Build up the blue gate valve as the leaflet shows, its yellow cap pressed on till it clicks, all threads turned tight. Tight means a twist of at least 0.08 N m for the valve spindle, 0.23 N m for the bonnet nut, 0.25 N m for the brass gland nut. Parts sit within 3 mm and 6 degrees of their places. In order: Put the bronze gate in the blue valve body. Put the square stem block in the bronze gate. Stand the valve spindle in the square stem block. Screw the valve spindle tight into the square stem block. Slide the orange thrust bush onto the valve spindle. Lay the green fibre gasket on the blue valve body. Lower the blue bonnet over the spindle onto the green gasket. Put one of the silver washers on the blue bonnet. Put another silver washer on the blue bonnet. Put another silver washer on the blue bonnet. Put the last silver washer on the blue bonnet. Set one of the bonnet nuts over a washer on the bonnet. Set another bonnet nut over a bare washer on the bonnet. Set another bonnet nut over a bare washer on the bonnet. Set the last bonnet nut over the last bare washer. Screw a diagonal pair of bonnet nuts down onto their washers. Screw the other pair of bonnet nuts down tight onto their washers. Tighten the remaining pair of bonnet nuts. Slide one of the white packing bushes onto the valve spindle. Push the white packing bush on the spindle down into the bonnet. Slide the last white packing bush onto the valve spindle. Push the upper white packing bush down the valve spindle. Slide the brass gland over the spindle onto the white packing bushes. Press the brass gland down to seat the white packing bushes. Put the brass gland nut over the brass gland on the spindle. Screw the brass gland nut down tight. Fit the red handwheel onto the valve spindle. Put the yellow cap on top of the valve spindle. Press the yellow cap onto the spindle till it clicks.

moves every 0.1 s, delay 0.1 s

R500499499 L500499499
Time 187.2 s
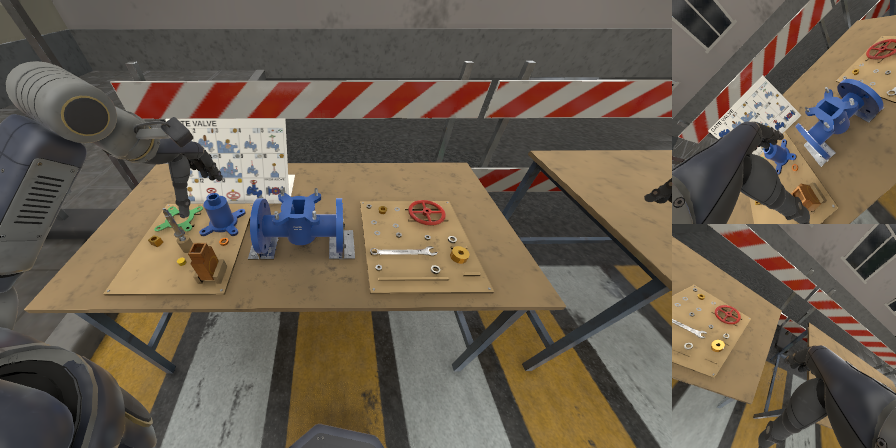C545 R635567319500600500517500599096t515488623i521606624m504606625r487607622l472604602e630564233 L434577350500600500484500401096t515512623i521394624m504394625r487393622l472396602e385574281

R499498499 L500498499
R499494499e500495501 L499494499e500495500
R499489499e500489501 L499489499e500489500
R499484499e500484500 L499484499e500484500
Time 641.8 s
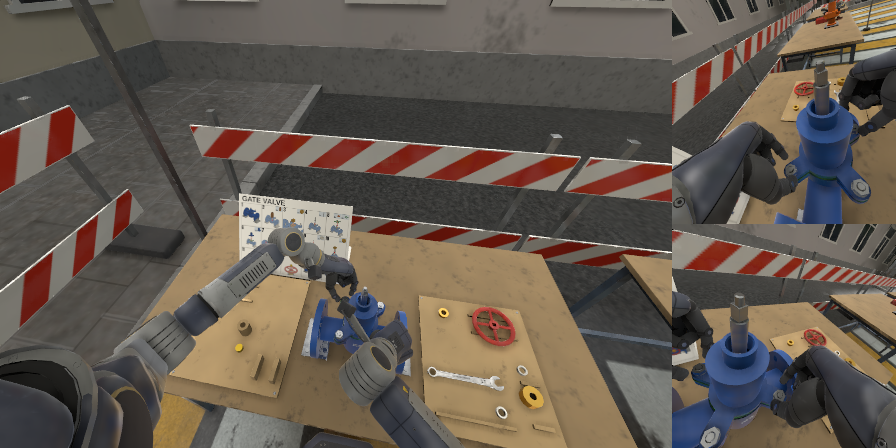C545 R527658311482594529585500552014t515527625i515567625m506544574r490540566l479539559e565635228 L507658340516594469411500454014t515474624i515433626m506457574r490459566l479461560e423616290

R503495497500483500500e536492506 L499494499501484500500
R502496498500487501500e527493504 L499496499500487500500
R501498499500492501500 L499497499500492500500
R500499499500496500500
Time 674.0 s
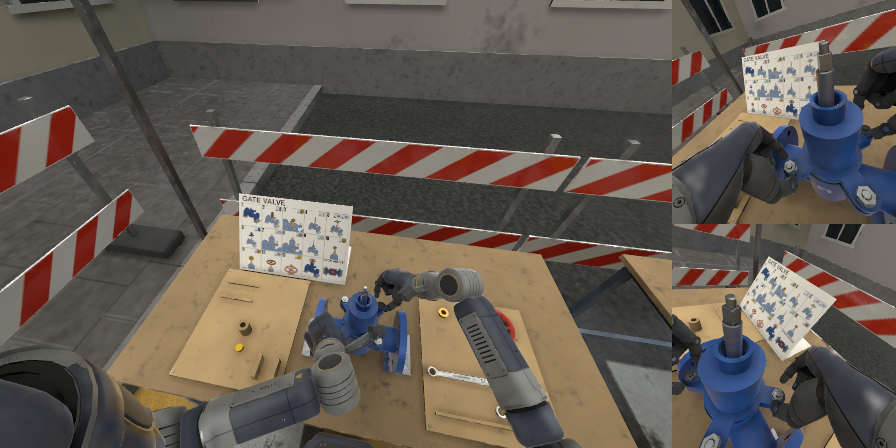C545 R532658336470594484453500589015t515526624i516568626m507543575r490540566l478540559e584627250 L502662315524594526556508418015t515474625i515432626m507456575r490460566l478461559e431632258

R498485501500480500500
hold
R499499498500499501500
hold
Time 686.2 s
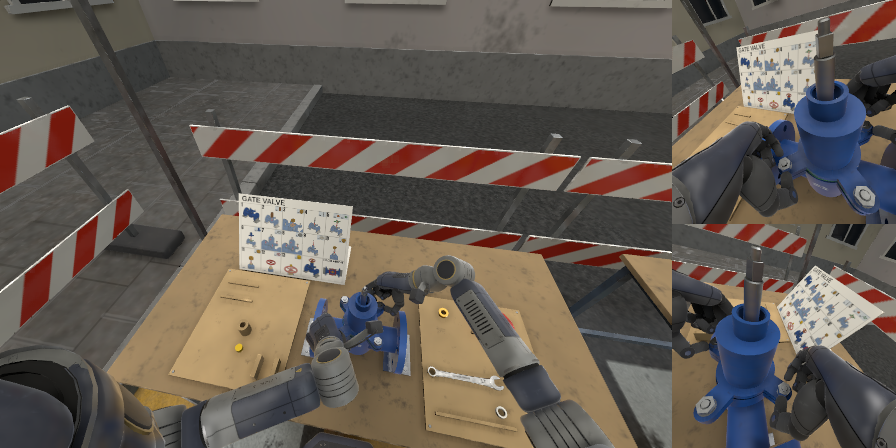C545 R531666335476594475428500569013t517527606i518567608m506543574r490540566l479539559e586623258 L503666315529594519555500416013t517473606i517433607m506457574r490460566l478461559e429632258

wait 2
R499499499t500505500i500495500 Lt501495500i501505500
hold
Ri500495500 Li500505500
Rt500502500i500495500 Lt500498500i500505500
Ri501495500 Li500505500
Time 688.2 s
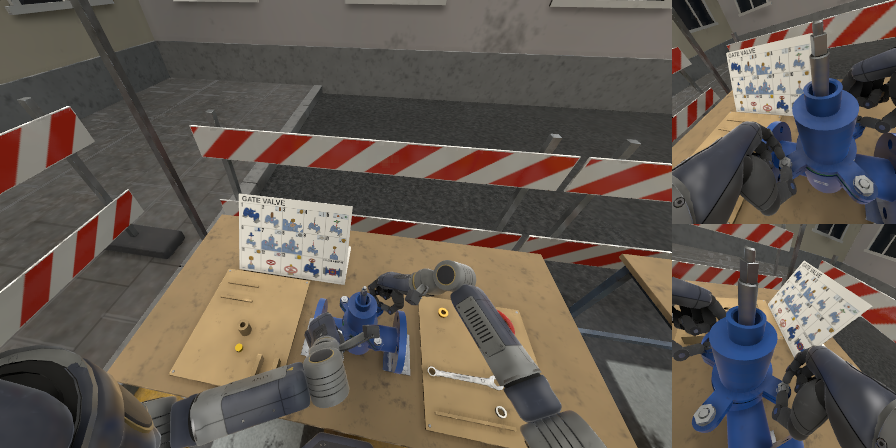C545 R532666335474594479439500579003t518534606i518561608m506543565r490541558l479540552e585625255 L502666315531594515543500410003t519465607i518438608m506457564r490459557l478459552e425629261

R499500499500518500500i507469474m500501498r499501499l500501499 L499500501500518500500m500499499r500499499l500499499
L500500500500509500500
hold
Rm500501500r500502499
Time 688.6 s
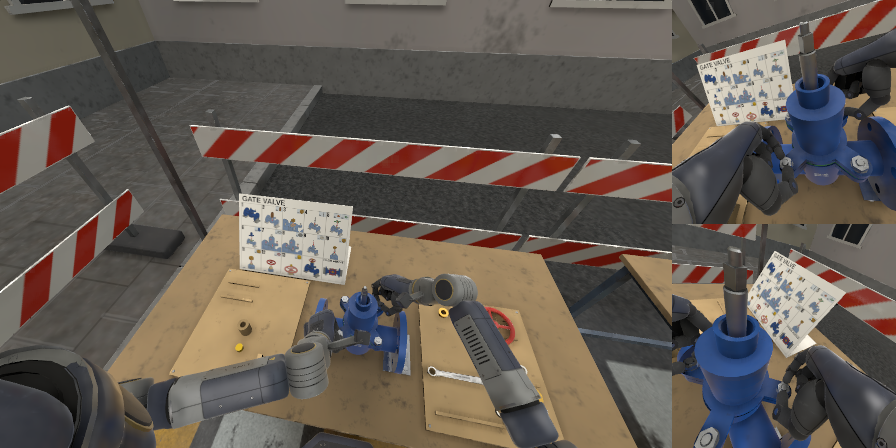C545 R532666335470594485456500590004t518534606i518561608m506544563r490541557l478542551e581629247 L502666315533594508524500403004t521466607i518438608m506456563r490458556l478458551e415624267

hold
hold
R498501499500510500500 L501500500500505500500
R499501499501520500500 L501500500500508500500
R499500499501523500500 L501500500500510500500
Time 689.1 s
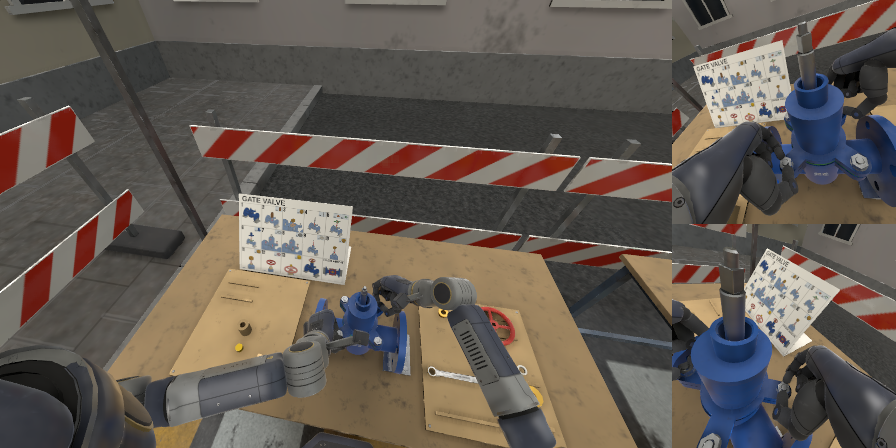C545 R532666335468594488466500594004t518534606i518561608m506545563r490543556l478542551e579630245 L502666315533594507520500402004t522466607i518438608m506456563r490458556l478458551e414623268

R499500499500521500500 L501500500500509500500
R499500500500513501500 L502500500501506500500
Lt499471475m500499500r499499499
hold
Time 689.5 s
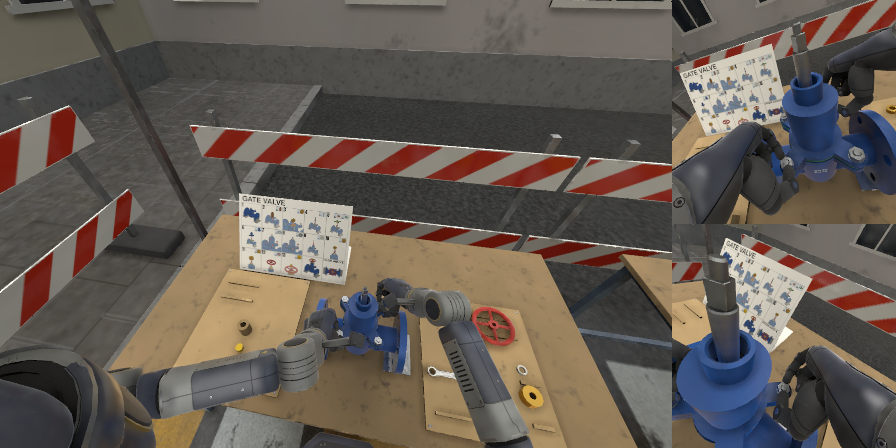C545 R532666336466594496489500599004t517534606i518561609m506545563r490543556l478542551e571634237 L502666316534594504511500401004t523466608i518439608m506456563r490458556l478458551e411620270

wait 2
Rt502516490i503482489 Lt498483489i504518489
Rt500500499i500499500 Lt500501500i500501500
Rt500499500i500502500 Lt500501500i500498500
Rt500497500i499504500 Lt500503500i499497500
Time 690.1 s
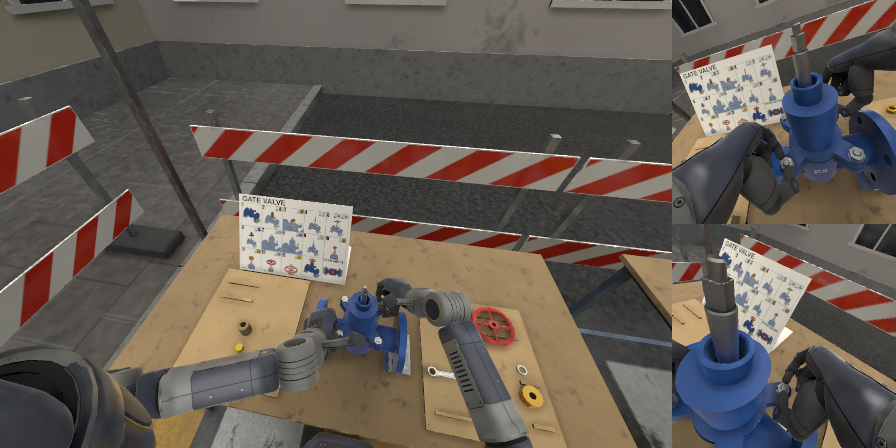C545 R532666336466594496490500599004t517534607i519561609m506545563r490543556l478542551e571634237 L502666316534594504511500401005t523467608i518439608m506455563r489457556l478458551e411620270

Rt500496500i499505500 Lt500504500i499495500
Rt500493502i499505500m500499503r500499502l500499501 Lt499507501i499494500m500501503r500501502l500501501
Rt500494500i499503499m500499507r500497503l500500503 Lt497505500i500497500m500501506r501503503l501502505
Rt500498499m500498507r500499505l500499503 Lt496502499m500500506r501502506l500501503
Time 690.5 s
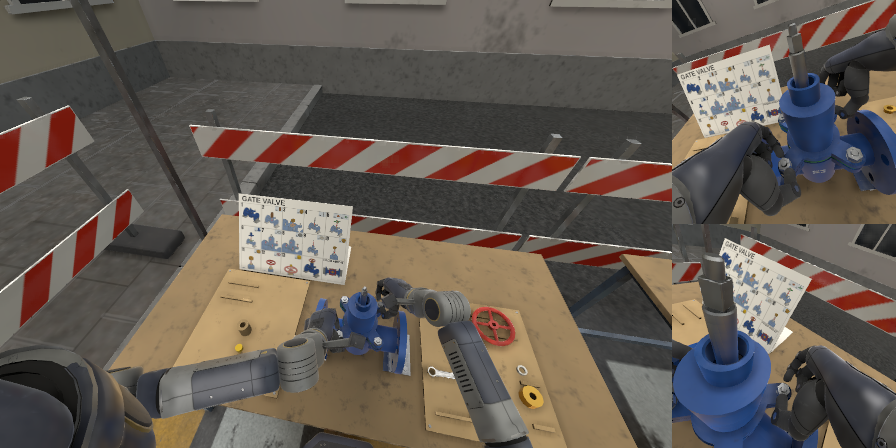C545 R531666336466594496489500599010t517530606i518565609m506545563r490543556l478542551e570634237 L503666315534594504510500401010t523470607i517435608m506455563r489457556l478458551e411620270

Rt500500499m500500506r500499503l501498506 Li500501499m500500506r500501504l501501505
Rt500501500m500500505r500500502 Lt498500499m500501505l501501504
Rr500500502l500500503 Lt498500500m500501504r500500502
Rr500500502l500500502 Lt499500500r500500502l500501502
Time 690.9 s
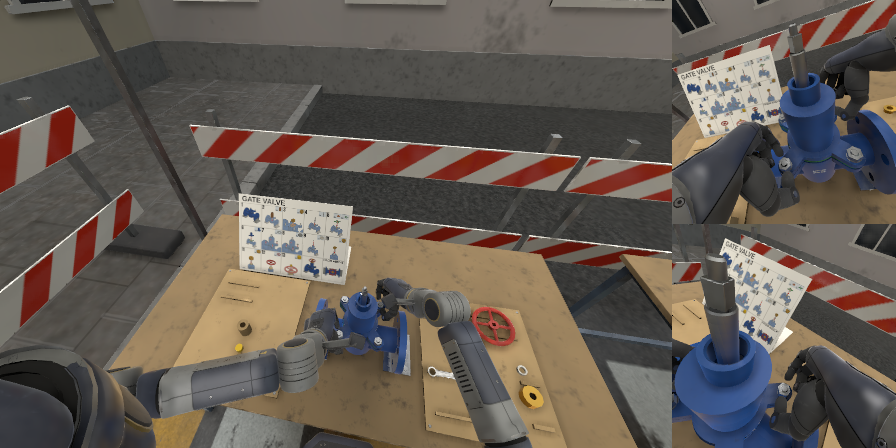C545 R531666335466594497489500599014t517526606i517567608m506543572r490541561l479539557e570634237 L503666315534594504510501401014t519473607i517433608m506456572r490460562l478460557e411620270

Rr500500502 Lr500500502
Rr500500502 Lm500500501r500500502l500500501
Rr500500502 Lr500500502
Rr500500502 Lr500500502
hold
Rr500499501
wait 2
R499500499500482499500 L500497499
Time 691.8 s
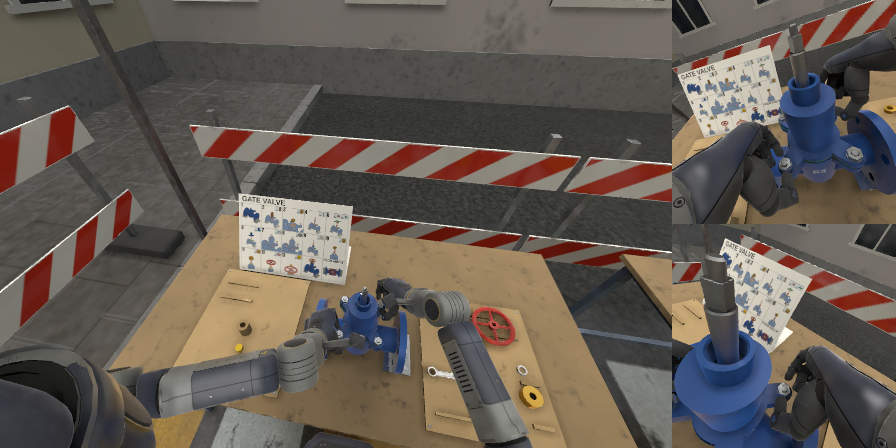C545 R531666335466594496489500599014t517527607i517567608m506543574r490540566l478539559e570634237 L503666315534594504510501401013t518473607i517433607m506457574r490460566l478461559e411620270

R499501500500464499500e542483536 L500494499
R501500501500458500500 L500490500
R501499501499457501500 L500487500
R499498501500457501500 L500488499
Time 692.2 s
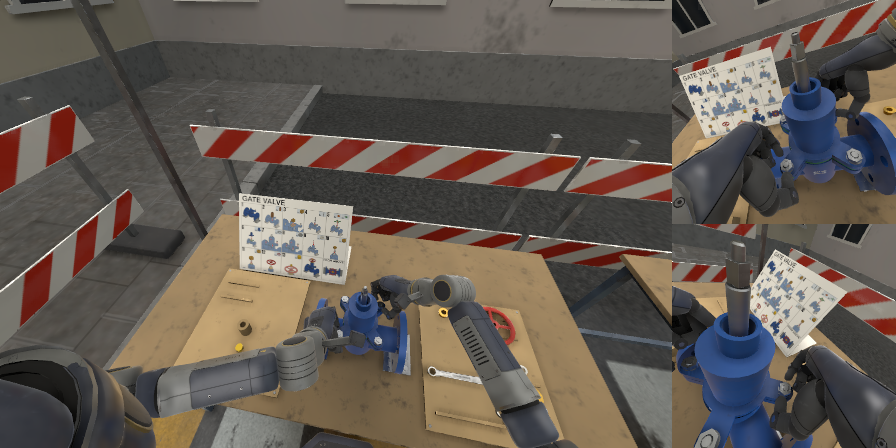C545 R531666335472594482449501586014t517527607i517567608m506543574r490540566l478539559e583627249 L503663315534594504510501401013t518473607i517433607m506457574r490460566l478461559e411620270

R498498500501460501500 L500490498
R498498499500476501500 L499494498
R499498499500492500500
hold
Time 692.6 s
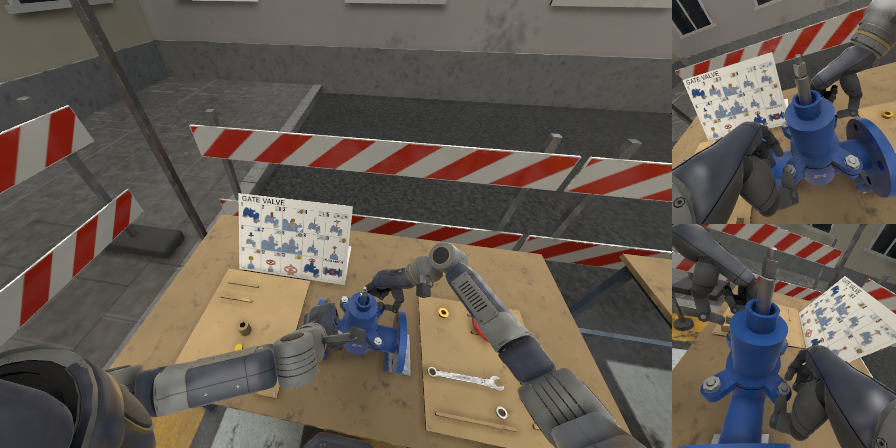C545 R531666335484594470412500547014t517527607i517567608m506543574r490540566l478539559e587617267 L503659315534594504510500401013t518473607i517433607m506457574r490460566l478461559e411620270

hold
L500499499
hold
hold
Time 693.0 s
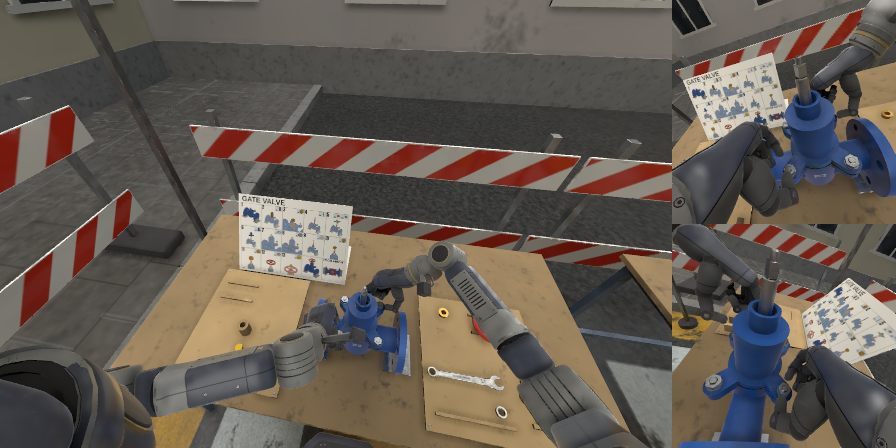C545 R531666335485594470411500546014t517527607i517567608m506543574r490540566l478539559e587617268 L502659315534594504510501401013t518473607i517433607m506457574r490460566l478461559e411620270

R500499499
R500499499t500504500i500496500
Rt500505500i500495500
Ri500495500
Ri500495500
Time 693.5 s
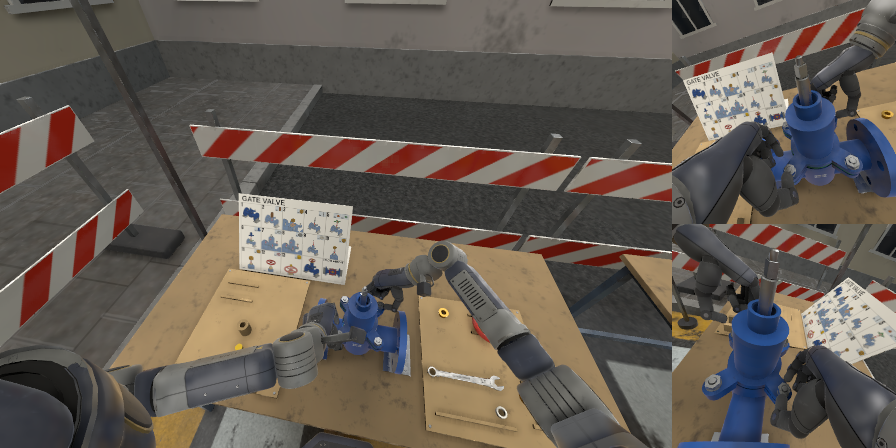C545 R531666335485594469411501546008t517530607i518564608m506543574r490540566l478539559e587617268 L502659315534594504510501401013t518473607i517433607m506457574r490460566l478461559e411620270

Ri501495500
Rt500498500i501495500
Rt501504498i501494497
Rt502517491i503484489m500500498r500501498l501500498
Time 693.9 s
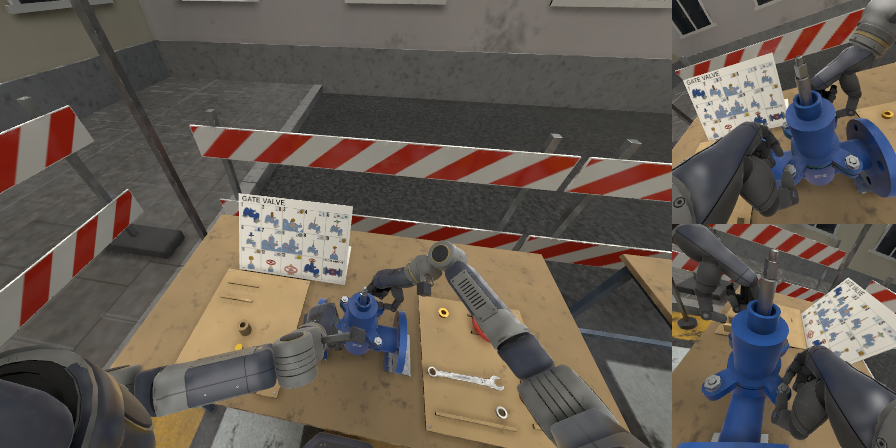C545 R531666335485594470411500546006t517530607i518560609m506543574r490540566l478539559e587617268 L502659315534594504510501401013t518473607i517433607m506457574r490460566l478461559e411620270

Rt504527482i506475479m500500497r500500497
Rt504530479i507473476m500500497r500500497l501500497
Rt504531477i507470474m500500497r500500497
Rm500500497r500500497l501500498
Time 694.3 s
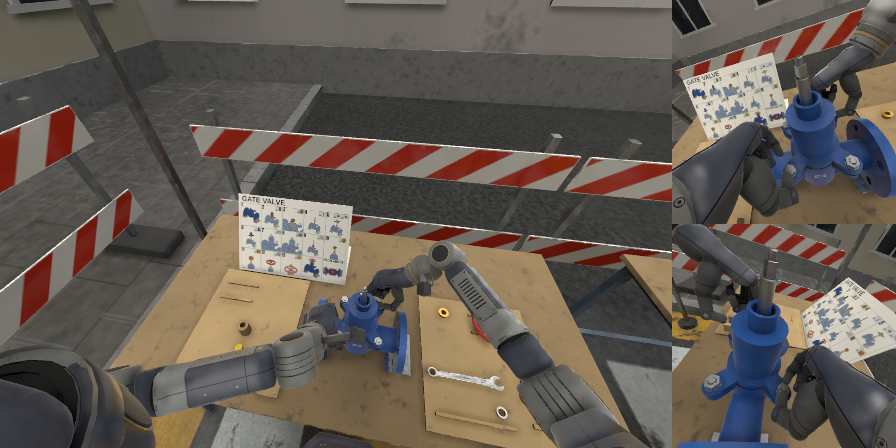C545 R531666335485594469411501546004t518533607i518560608m507543571r490540563l479539557e587617268 L502659315534594504510501401013t518473607i517433607m506457574r490460566l478461559e411620270

Rt503529479i507470476m500500497r500500497l500500498
Rt502525482i506473479m500500497r500500497l500500498
R499500499500502500500t503526481i507472478m500500497l500500498
R500500499500509500500t503528478i507470475m500500497r500501497l500501498
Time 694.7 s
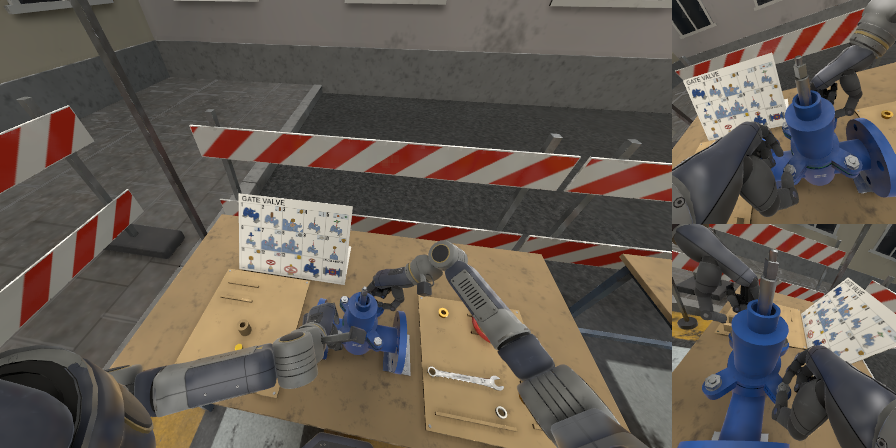C545 R531666335484594469412501547003t518534607i518561609m507544567r490540559l479539554e587617268 L502659315534594504510501401013t518473607i517433607m506457574r490460566l478461559e411620270

R500500498501517500500t504530476i508469473m500500497l500501498
R500500498501521500500m500501498
R500500499500520500500t503529477r499501499l500501499
R499500499500512500500m500501499
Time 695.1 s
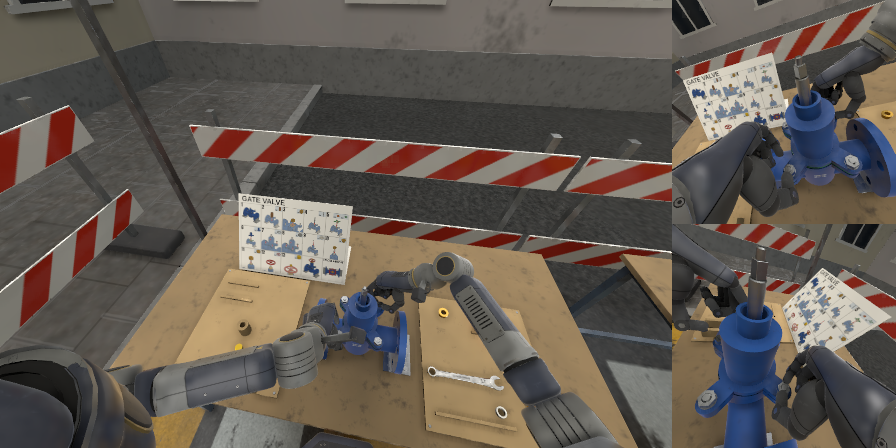C545 R531666335477594475426500568004t519534607i518561609m507544563r490541557l479540552e587621260 L502659315534594504510501401013t518473607i517433607m506457574r490460566l478461559e411620270

R499500499500504500500
Rr500502499l500501499
hold
hold
R499500499500510500500e499504491
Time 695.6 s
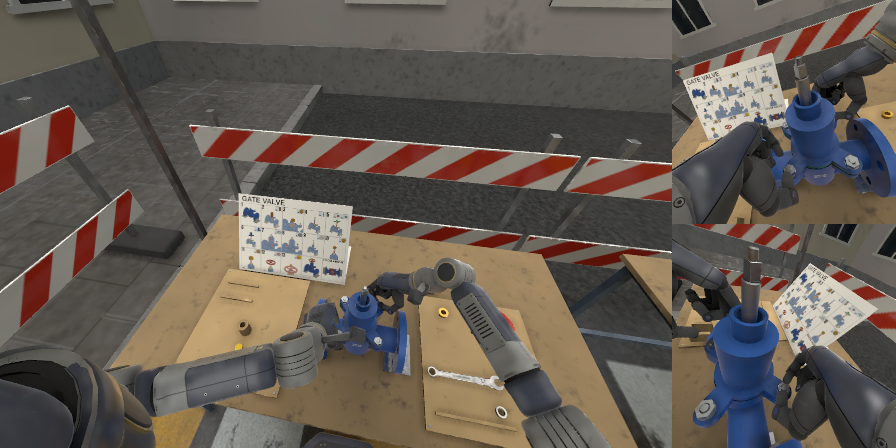C545 R531666335475594476431500573004t519534607i518561609m507545563r490543556l478542551e586623256 L502659315534594504510501401013t518473607i517433607m506457574r490460566l478461559e411620270

R499500499500519500500
R499500498500522500500
R499500499500521500500
R499500499500513500500
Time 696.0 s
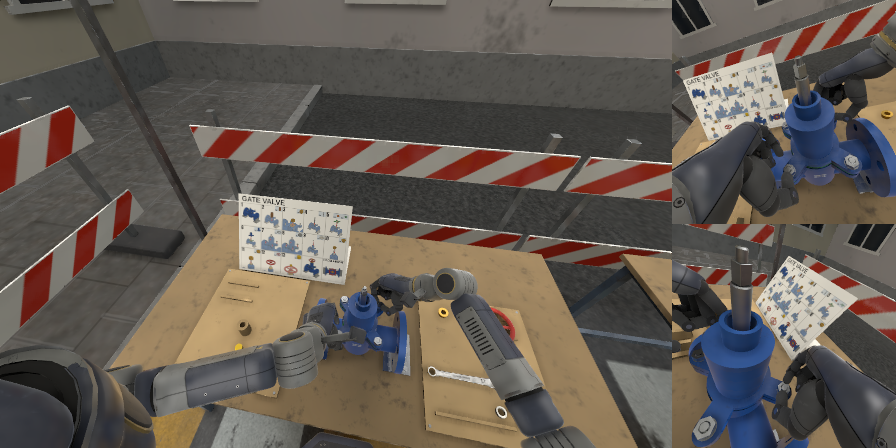C545 R531666335470594483450500586004t518534607i518561609m507545563r490543556l478542551e583627249 L502659315534594504510501401013t518473607i517433607m506457574r490460566l478461559e411620270

hold
R499500500500501500500 L500500500
hold
hold
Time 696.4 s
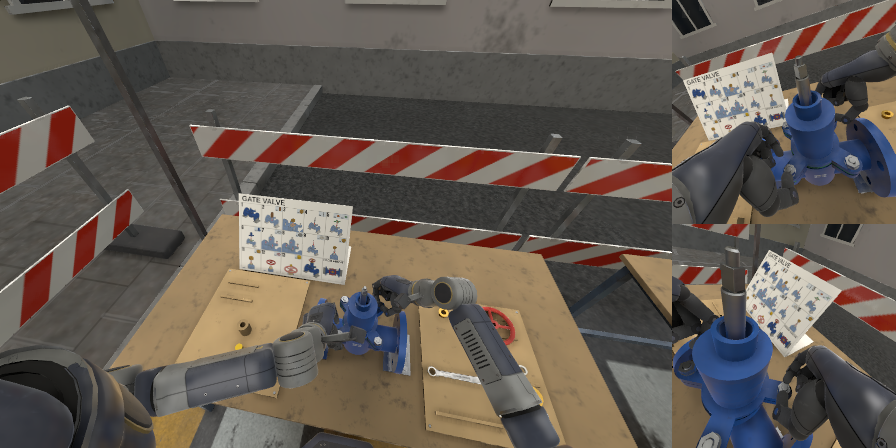C545 R531666335468594486460500592004t518534607i518561609m507545563r490543556l478542551e581629245 L502659315534594504510501401013t518473607i517433607m506457574r490460566l478461559e411620271

hold
R499500499500510499500
R499500499500519499500
R499500499501514500500
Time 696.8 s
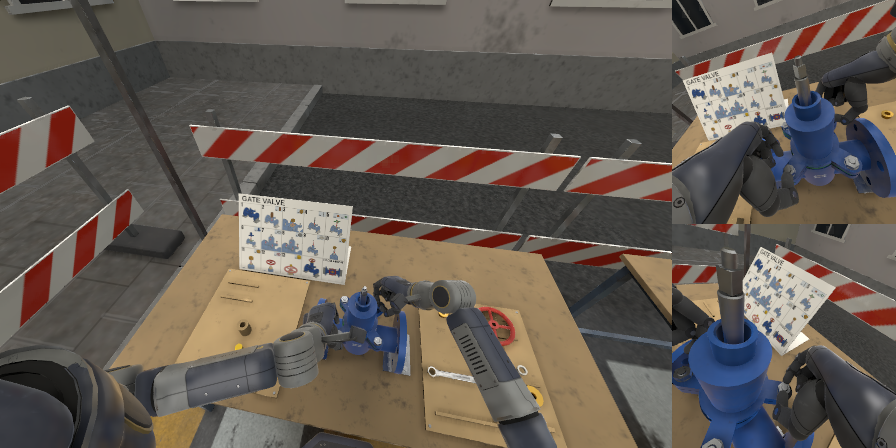C545 R531666335468594489470500595004t518534607i518561609m507545563r490543556l478542551e579630243 L502659315534594504510501401013t518473607i517433607m506457574r490460566l478461559e411620270

R499500500
R499500500500501500500
hold
hold
hold
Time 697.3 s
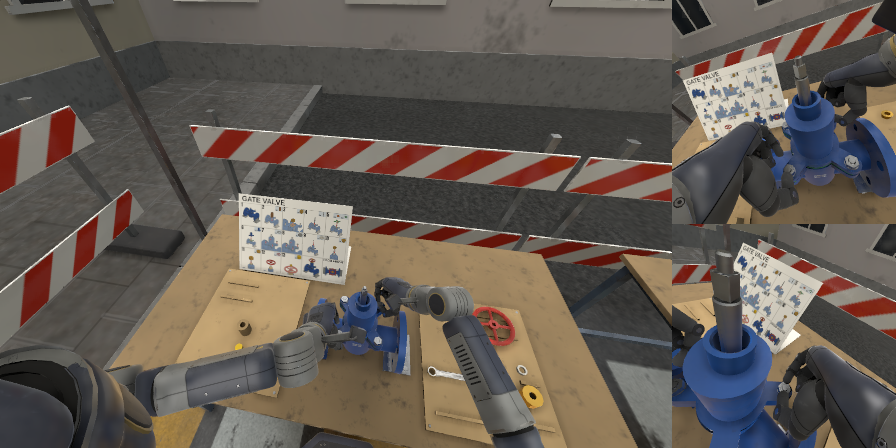C545 R531666335467594493478500598004t517534607i518561609m507545563r490543556l478542551e575632240 L502659315534594504510501401013t518473607i517433607m506457574r490460566l478461559e411620271

R499500500500507500500
R499500500500513500500
R499500500500510500500
hold
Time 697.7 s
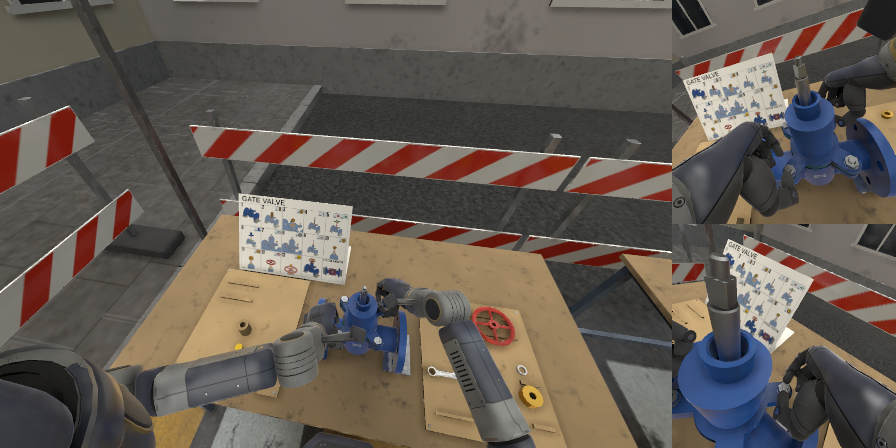C545 R531666335466594496489500599004t517534607i518561609m507545563r490543556l478542551e571633238 L502659315534594504510501401013t518473607i517433607m506457574r490460566l478461559e411620271

hold
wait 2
Rt502516490i504481488
Rt499500500i500499500
Rt500499500i500502500
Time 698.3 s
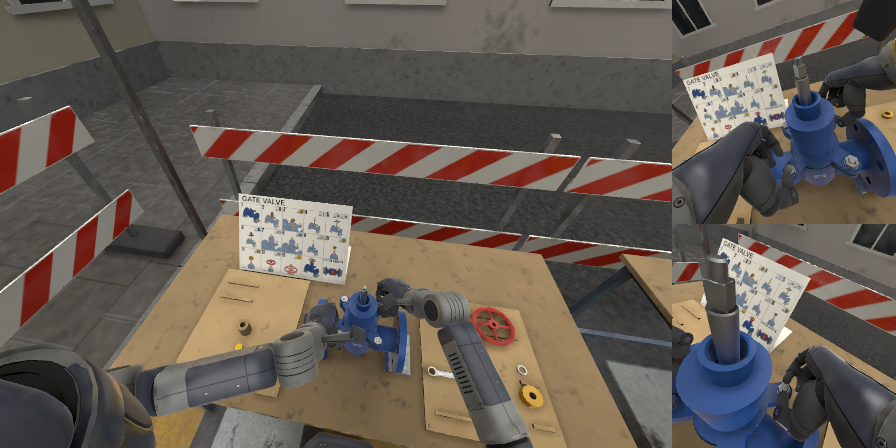C545 R531666335466594497491500600004t517534607i518561609m507545563r490543556l478542551e571633237 L502659315534594504510501401013t518473607i517433607m506457574r490460566l478461559e411620271

Rt500497500i500504500
R500500500500500499500t500496501i499505500
Rt500494500i499506499m500499503r500499502l500499501
Rt501494500i500503499m500499507r500497503l501497503
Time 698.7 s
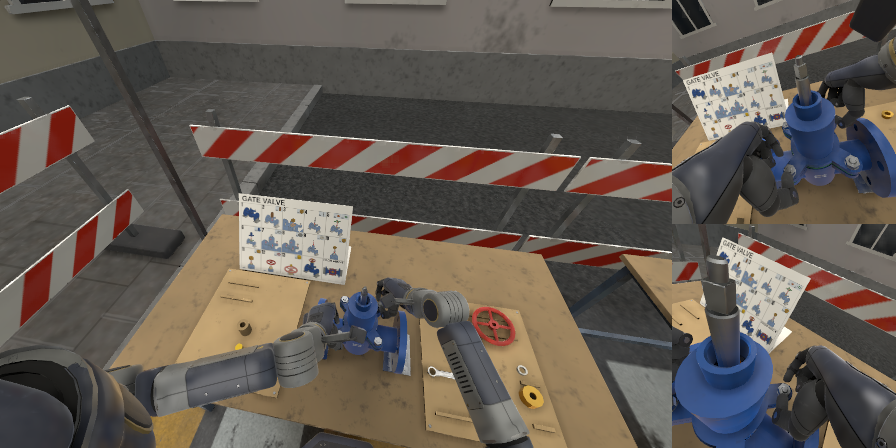C545 R531666336466594497491500600010t516530607i517565609m507545563r490543556l478542551e571633237 L503659315534594504510501401013t518473607i517433607m506457574r490460566l478461559e411620270

R500500498t501497499i500501499m500498507r500499505l500499504
Rt501500500m500500506r500499504l501499503
Rt500501500m500500505r500501505l501499506
Rr500499505
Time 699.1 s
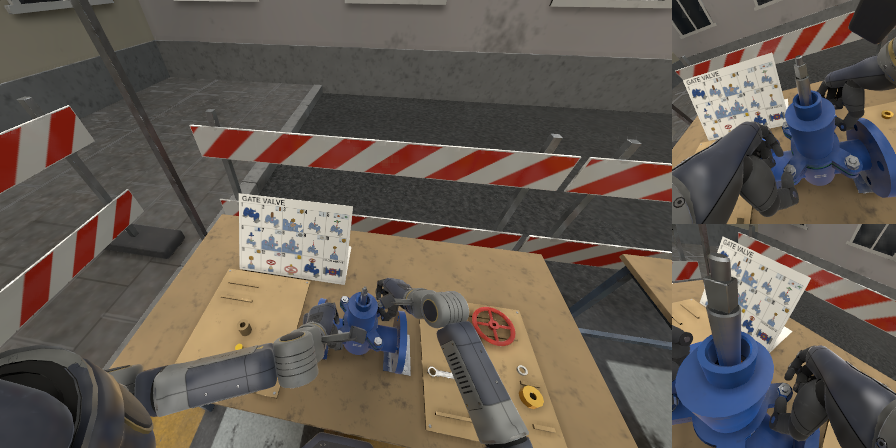C545 R531666335466594497491500600014t517526607i517567608m507543571r490541561l478540555e571633237 L503659315534594504510501401013t518473607i517433607m506457574r490460566l478461559e411620270

Rr500499504
R500500500500489500500r500500502
R500500500500469500500r500500501
R501500500500456500500
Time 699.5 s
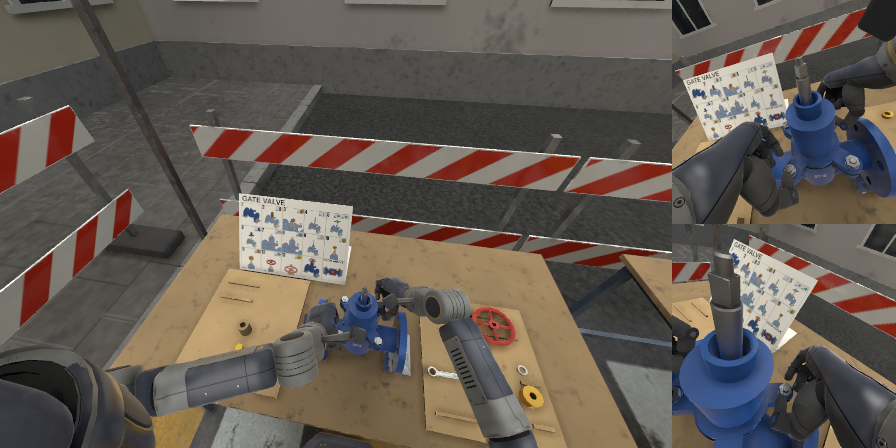C545 R531666335467594492478500597014t517527607i517567608m507543574r490540566l479539559e573633239 L503659315534594504510501401013t518473607i517433607m506457574r490460566l478461559e411620271

R501500501500452500500
R499499501500451501500
R498497501500451501500
R498496500500463501500
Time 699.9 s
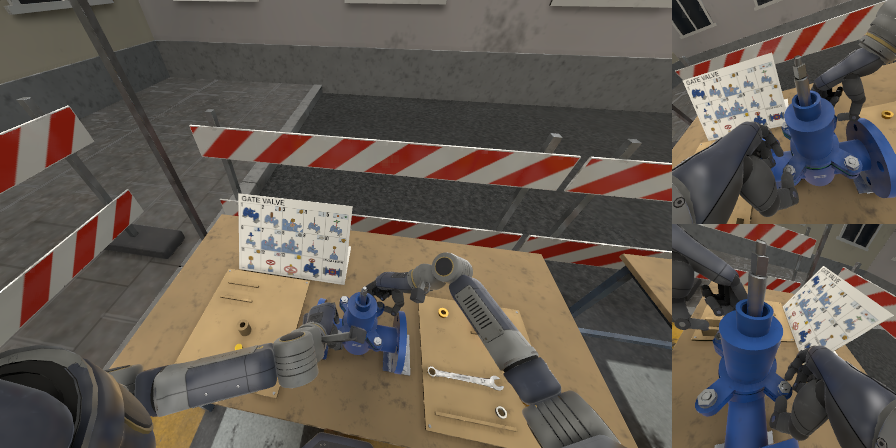C545 R531666335481594472418501557014t517527607i517567608m507543574r490540566l479539559e587621260 L502659315534594504510501401013t518473607i517433607m506457574r490460566l478461559e411620270

R498497500500483501500e498485523
hold
hold
hold
